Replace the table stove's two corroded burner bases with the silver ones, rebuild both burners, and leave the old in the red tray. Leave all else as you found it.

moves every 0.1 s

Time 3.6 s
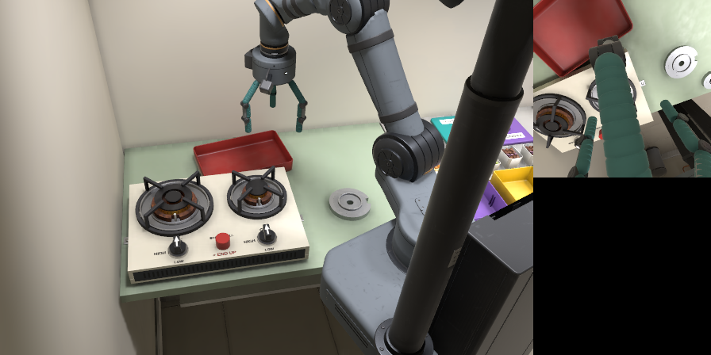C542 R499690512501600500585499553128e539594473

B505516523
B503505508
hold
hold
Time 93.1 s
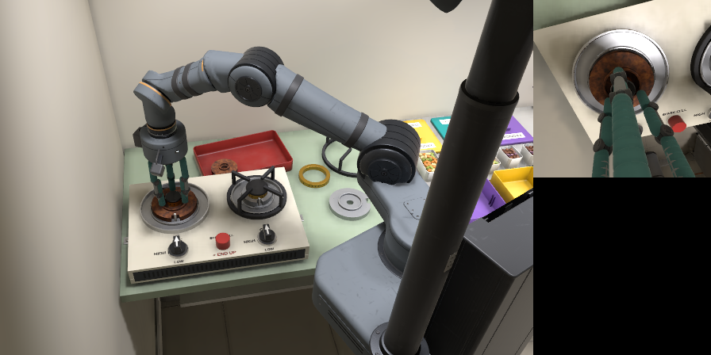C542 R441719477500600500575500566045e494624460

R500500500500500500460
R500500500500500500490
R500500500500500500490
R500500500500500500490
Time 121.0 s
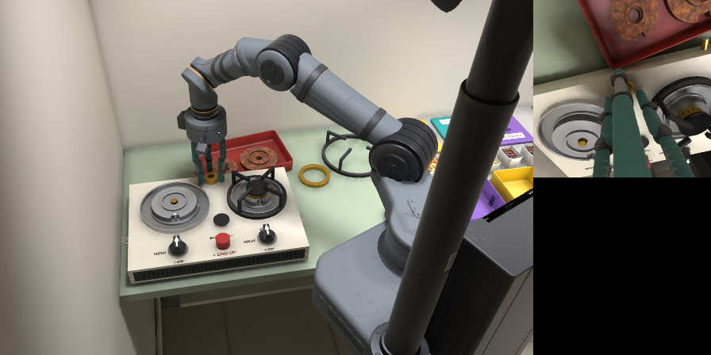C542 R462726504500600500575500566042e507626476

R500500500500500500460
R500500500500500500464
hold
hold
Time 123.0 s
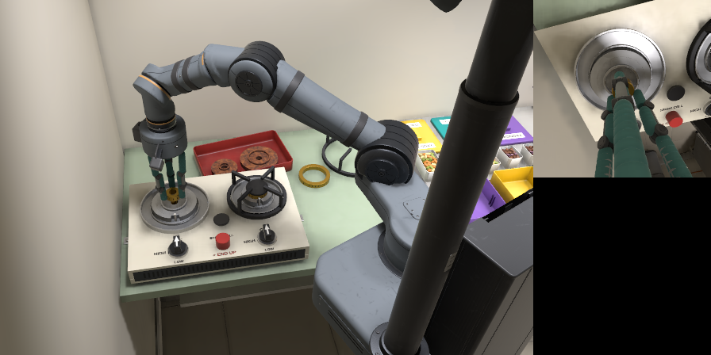C542 R441716477500600500576500566035e494622460

hold
R500504500
R500509500
R500510500
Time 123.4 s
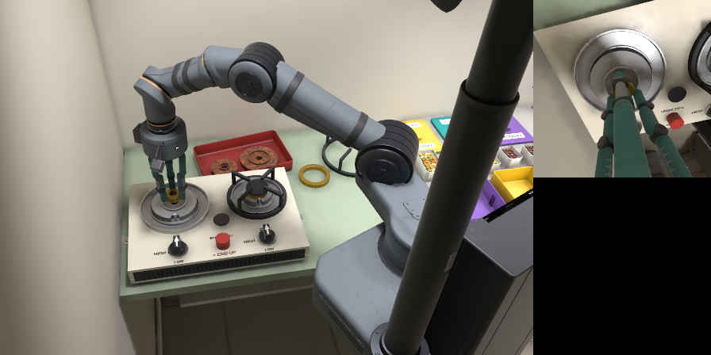C542 R441717477500600500575501566035e494623460

R501508500
R501505500
R500503500
R500502500
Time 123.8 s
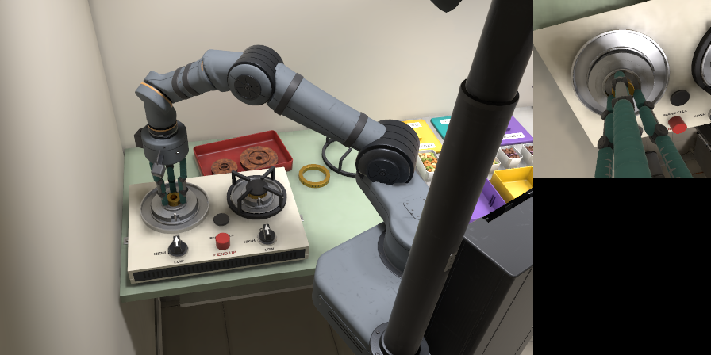C542 R441720477500600499576501566035e494624460

hold
hold
R500501500501500500513
hold
hold
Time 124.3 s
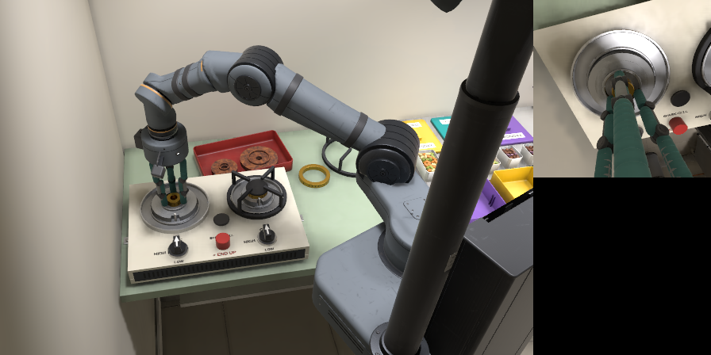C542 R441721477500600500576500565040e493624460

hold
hold
hold
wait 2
R501491500
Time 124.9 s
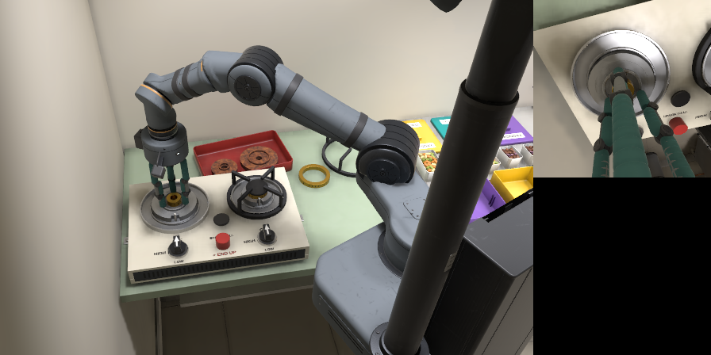C542 R442720477500600500576500565048e494624460

R503482499500500500504
R512480495e513488498
R521484492e520485497
R533490488
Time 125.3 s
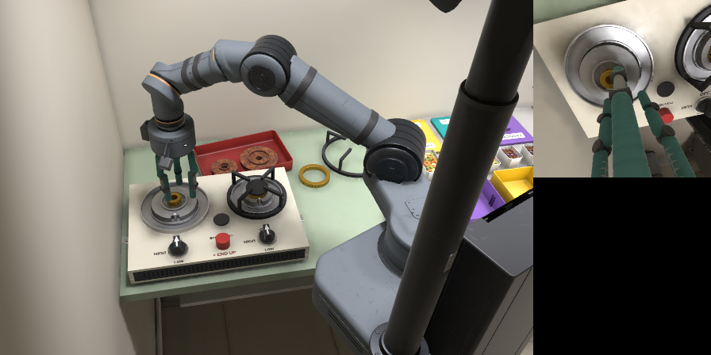C542 R448712475499600501576500566052e500618459

R541495484
R545497483499500499500
R543497483
R534498487
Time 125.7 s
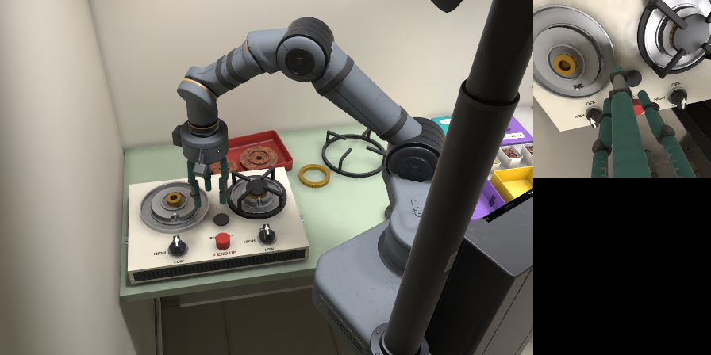C542 R467711468499600501576500566052e515608455

R523499491
R512500495
hold
hold
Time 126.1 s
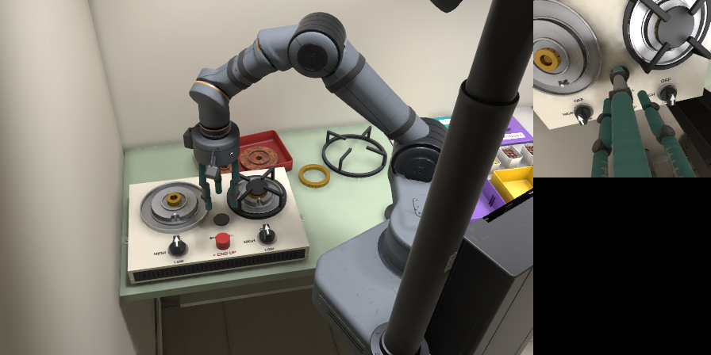C542 R472711466500600500576500565052e520605454

hold
R500507500
R500514500
R500519500
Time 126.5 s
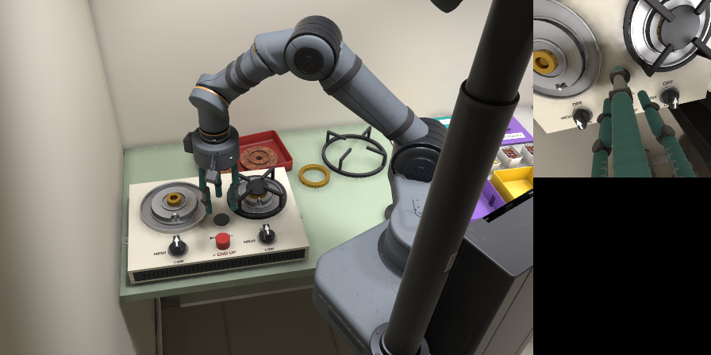C542 R472715466500600500576500565052e519607455

R500521500
R500523500
R500522500
R500517500
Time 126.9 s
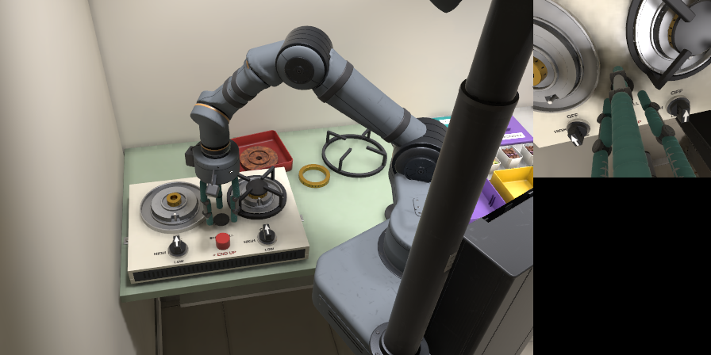C542 R472725466501600500576500565052e515612456

R500512500
R500506500
hold
R500500500
R500500500500500500460
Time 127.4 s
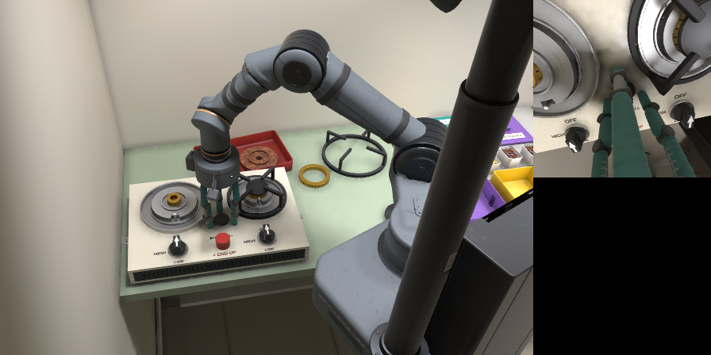C542 R472727466500600500576500565052e514614456

R500500500500500500460
R500500500500500500460
R500500500500500500460
R500500500500500500460
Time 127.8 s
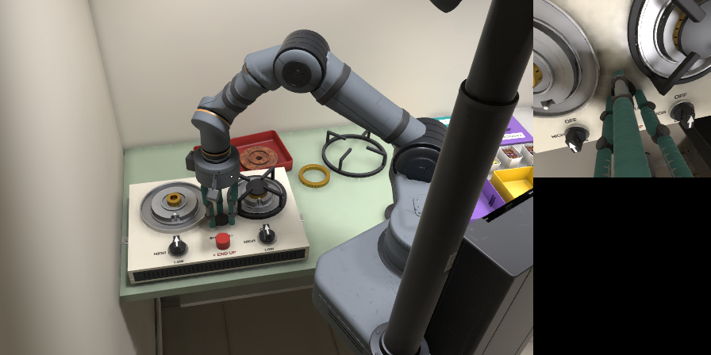C542 R472727466500600500576500565039e514614456

hold
hold
hold
hold
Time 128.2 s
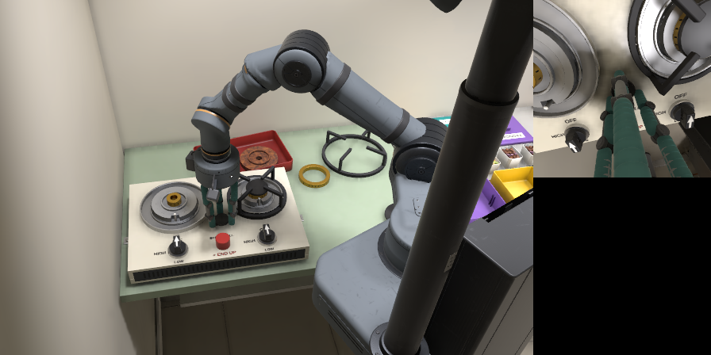C542 R472727466500600500576500565038e514614456

hold
R500489500
R499478500
R494473502
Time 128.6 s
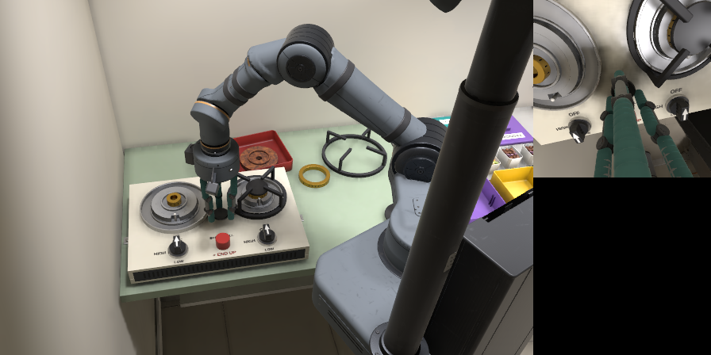C542 R471721467500600500576500565038e516611455

R486474505
R471482512
R458491516
R452497518
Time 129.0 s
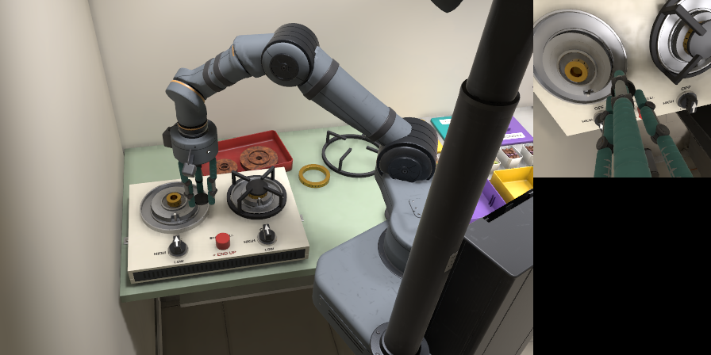C542 R457714472501600499576500565038e509612457

R452499519
R462500515
R473501511
R486501506
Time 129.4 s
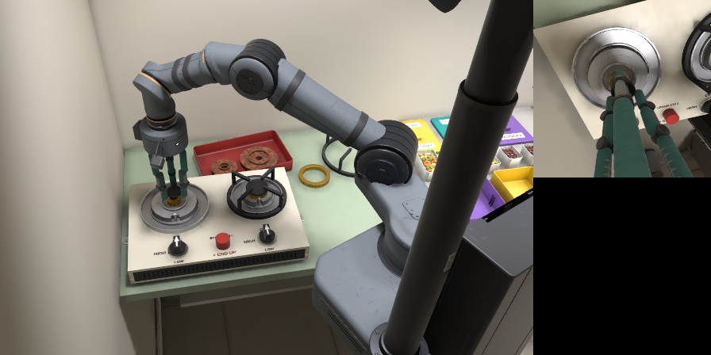C542 R442714477501600499576500565038e495620460

hold
hold
hold
R500505500
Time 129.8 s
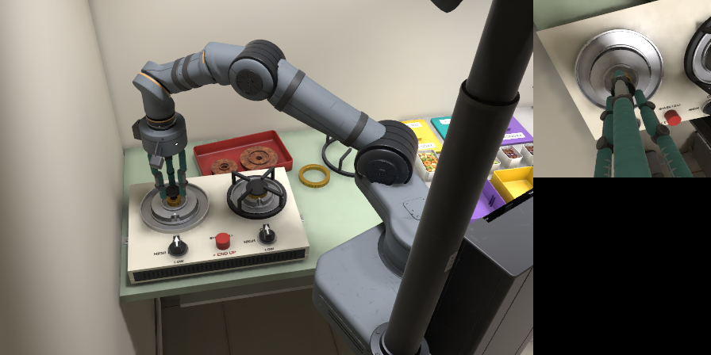C542 R441714478500600500576500566038e494621460

R499510500
R500510500
R500507500
R500505499
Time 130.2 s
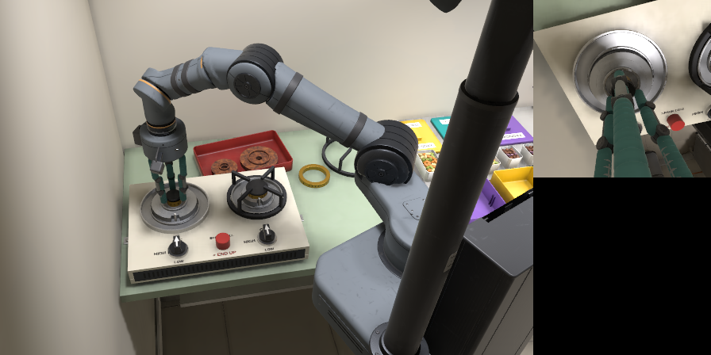C542 R441718478500600500575500566038e493623460

R500504499
R500503500
hold
hold
R500500500500500500513
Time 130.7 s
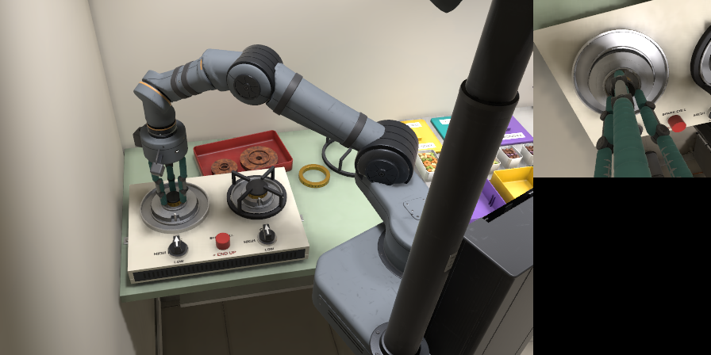C542 R441719477500600500575500566038e493623460

hold
hold
hold
hold
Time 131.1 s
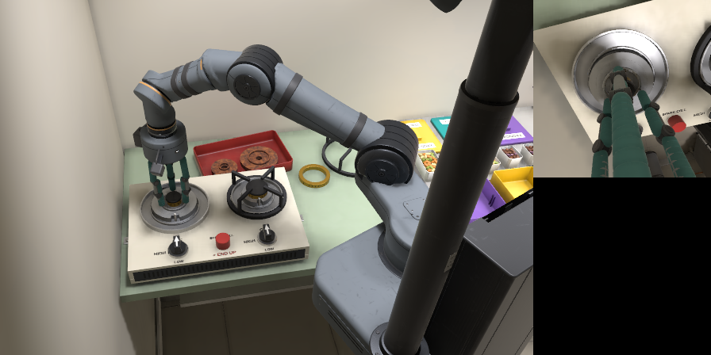C542 R441719477500600500575500566051e493623460

hold
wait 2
R502489501
R505480503500500500540e510489500
R517480508500500500540e518486504
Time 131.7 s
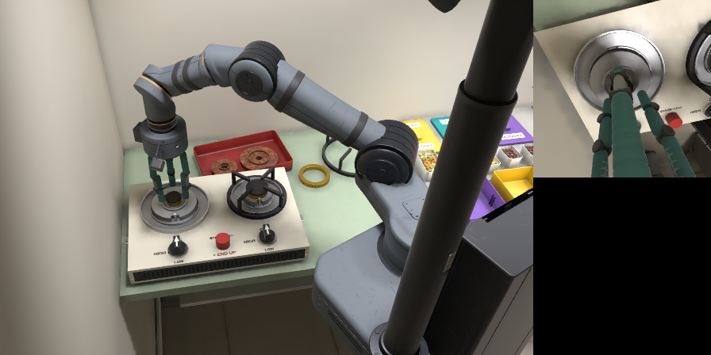C542 R442716478500600500575500566051e495621460

R529485514500500500540e526484508
R540490520500500500540
R546495523499500500534
R549498524
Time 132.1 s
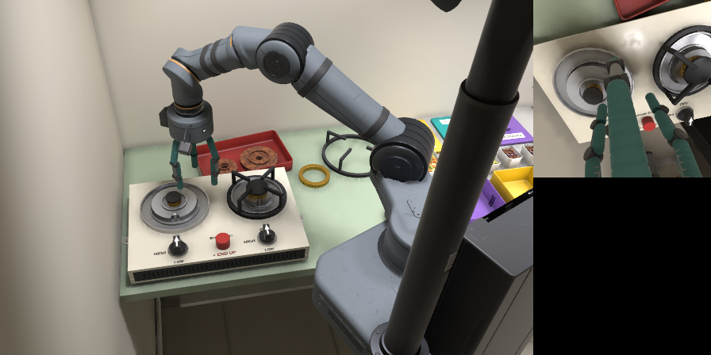C542 R458710486499600500575501566084e509613465

R550499525500500499500
R549500524
R549500524
R549500524
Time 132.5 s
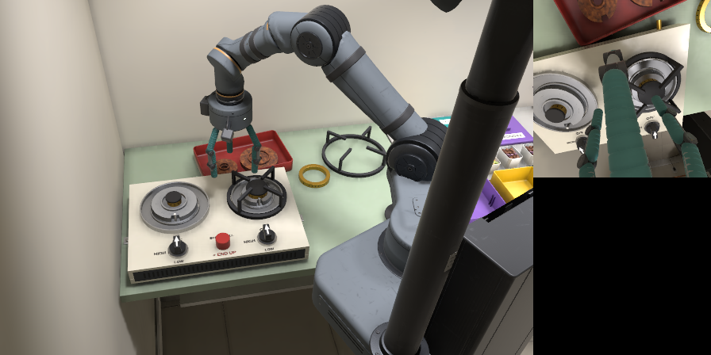C542 R480710497500600500575500566101e525608470

R549500525
R549500524
R549500524e534498510
R549501524
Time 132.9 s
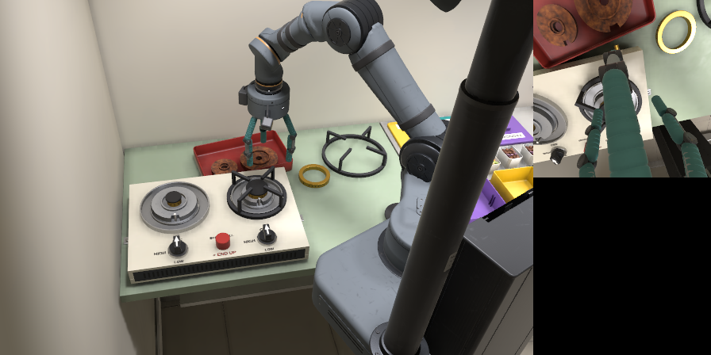C542 R502710509500600500575500566101e540605475

R549503524
R544512522
R538523519
R534533517
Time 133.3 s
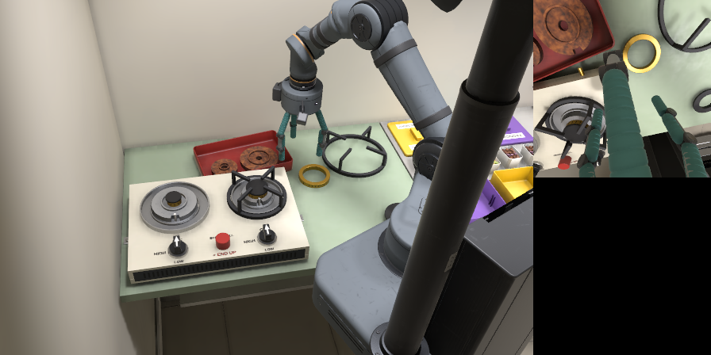C542 R521715519500600500575500566101e551607481

R532538516
R524532512
R517522508
R509511505
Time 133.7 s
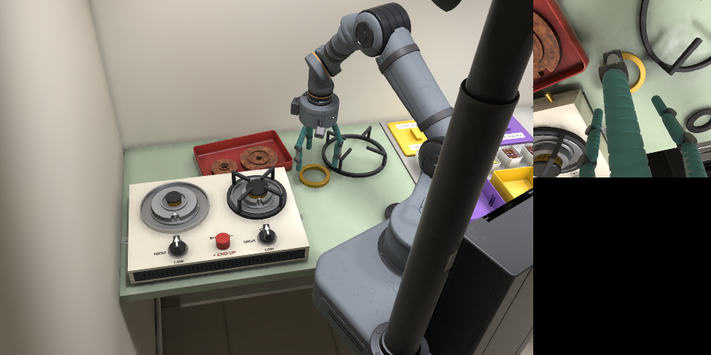C542 R532729524500600500575500566101e555614488

hold
hold
hold
hold
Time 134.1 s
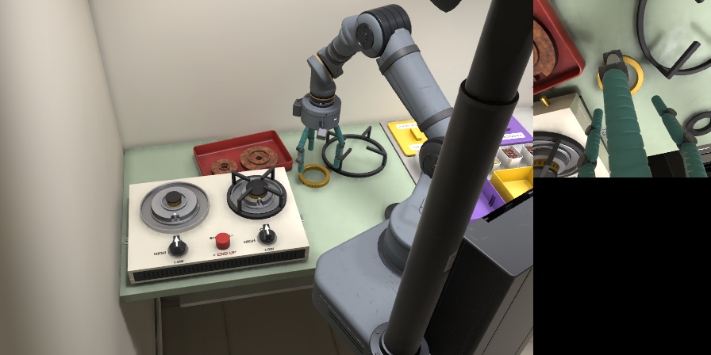C542 R533730525500600500576500566101e556615489

hold
R500508499
R500517499
R499522500
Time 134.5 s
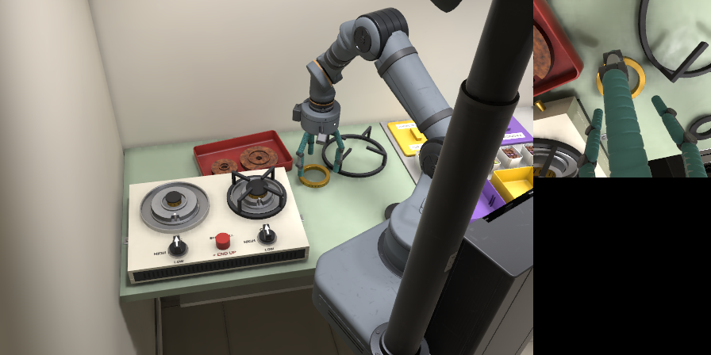C542 R533735524500600500576500566101e555617490

R499523500
R500520500
R500515500
R500508500
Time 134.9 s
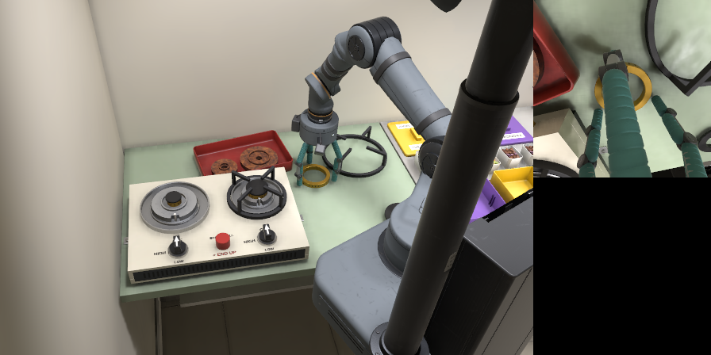C542 R533743524500600500576500566101e553623492

hold
hold
R500500500500500500460
R500500500500500500460
R500500500500500500460
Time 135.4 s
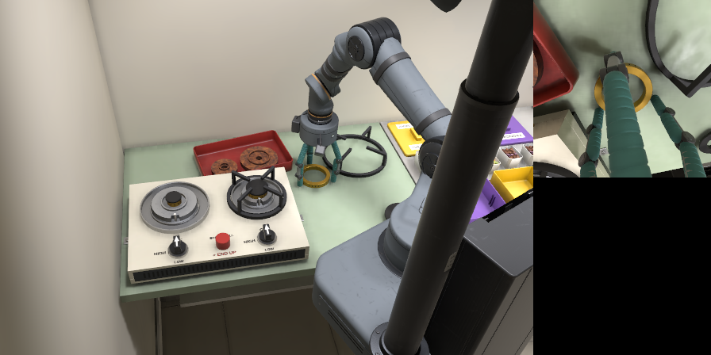C542 R533743525500600500576500566093e553624493

R500500500500500500460
R500500500500500500460
R500500500500500500490
R500500500500500500490
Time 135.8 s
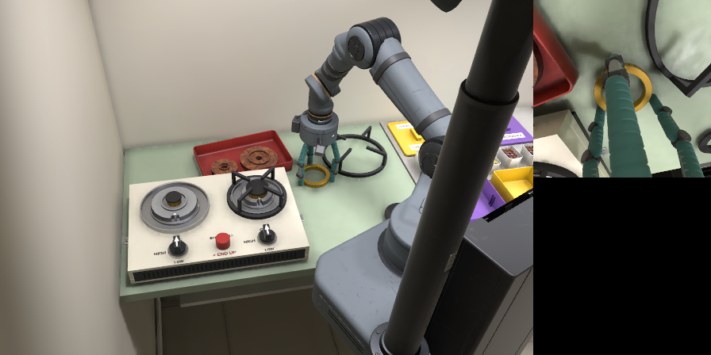C542 R533743525500600500576500566088e553623493

R500500500500500500490
hold
hold
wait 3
R500489500
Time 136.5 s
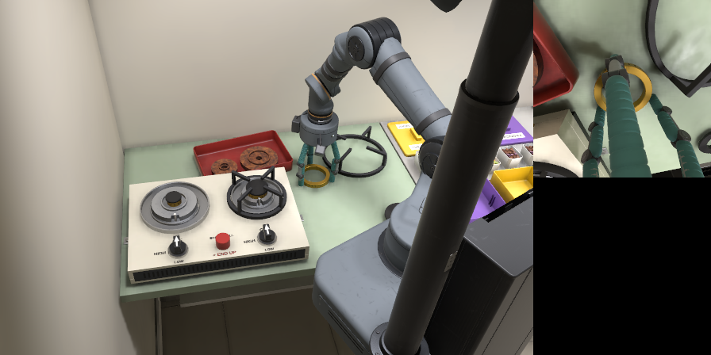C542 R533743524500600500576500566088e553623493

R499476500
R493463497
R486456492e500474482
R477455488
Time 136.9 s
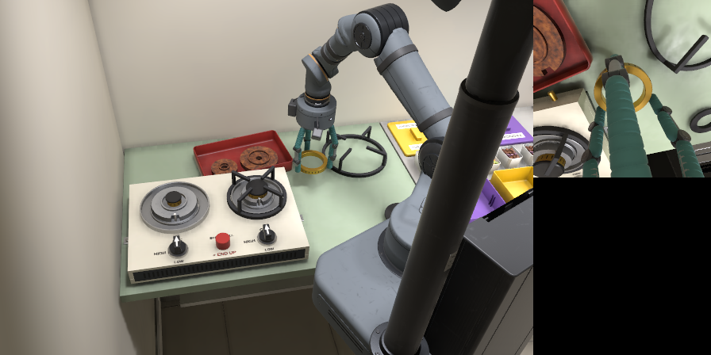C542 R530729523500600500575500566088e554614487

R471458486
R466463483
R463468482
R458480480
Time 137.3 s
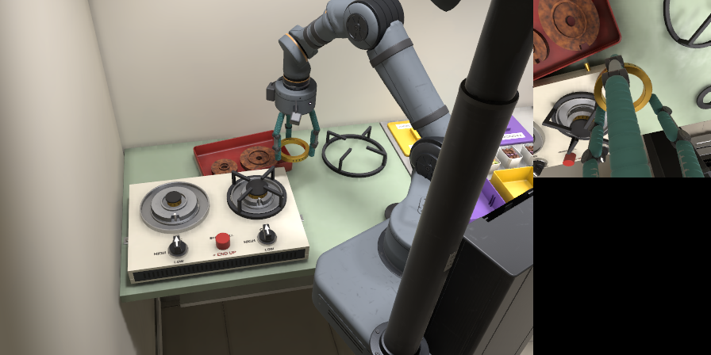C542 R514711515500600500576500565088e548605479

R454491478
R451498476
R451499476
R452499476
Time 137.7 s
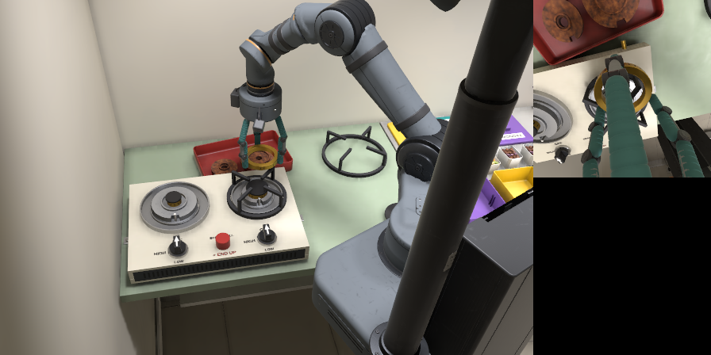C542 R492710504501600500576499566088e534605474

R452500476
R452500477e470511489
R453499477
R452499476
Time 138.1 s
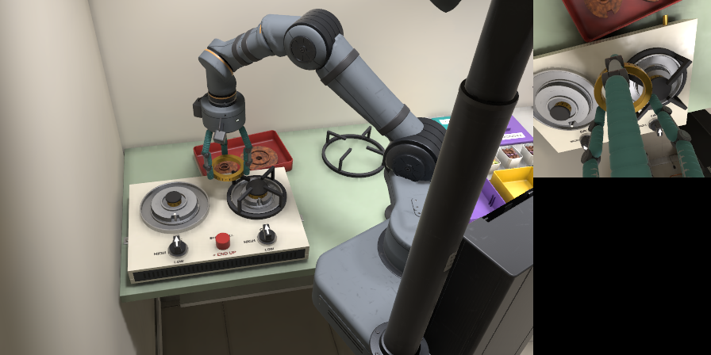C542 R471710493501600500576500565088e520610469

R451500476
R452502476
R453503477
R457505479
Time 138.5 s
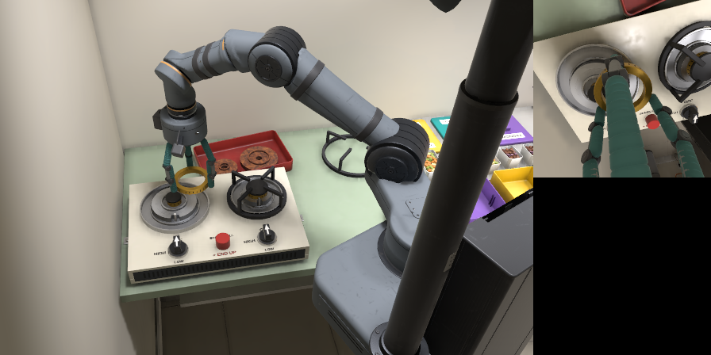C542 R450711482501600500576499565088e503616463

R463508482
R476513488
R489516495
R497510499
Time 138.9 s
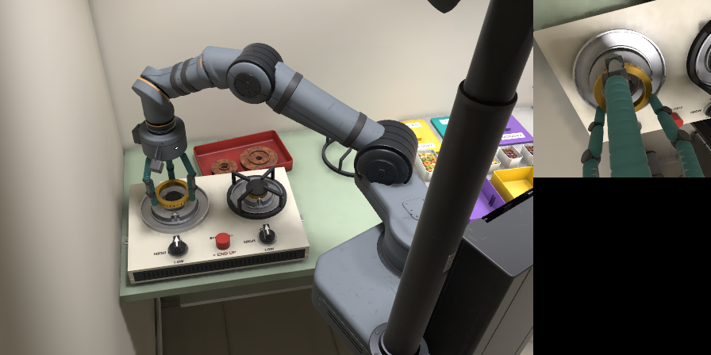C542 R441717477501600500576499566088e494622460

R500502500
hold
R500499500
R500500500
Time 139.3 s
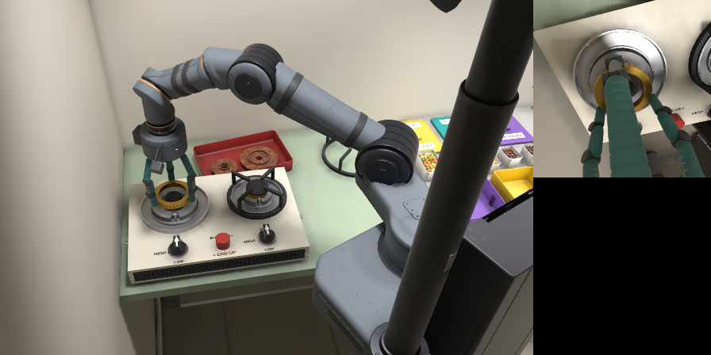C542 R441718477500600500575500566088e494623460

R500504500
R500508500
R500509500
R500506500
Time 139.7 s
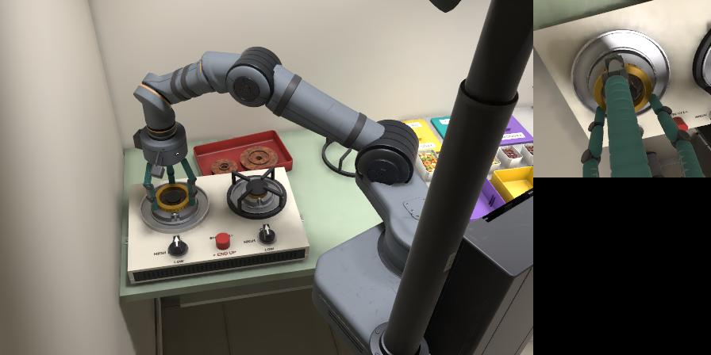C542 R441721478500600500575500566088e493625460

R501505500
R501504500
hold
hold
R499500500500500500513
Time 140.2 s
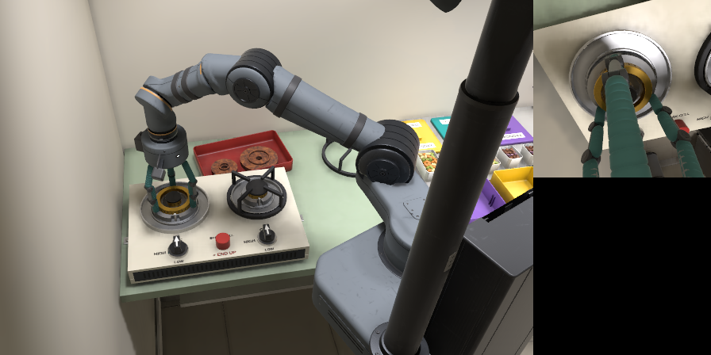C542 R441723478500600500576500566088e493625460

hold
hold
hold
hold
